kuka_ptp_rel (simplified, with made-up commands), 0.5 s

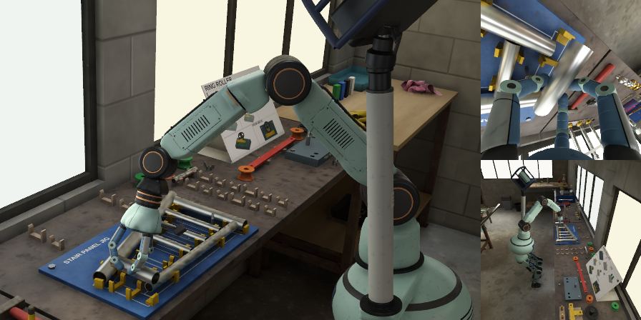R joints -34 32 93 25 36 -77, 427 399 906, 0 41 -91, 0 91 41, 30, tips 0 -29 147, 15 13 143, -15 13 143. Torso joints 239. Base. Camera -382 1378 1707, 45 -81 -38, -86 -51 7

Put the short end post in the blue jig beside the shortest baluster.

PTP_REL {A1 0.18, A2 0.39, A3 0.95, A4 2.44, A5 -2.47, A6 -3.43}
GRIP(15.5)
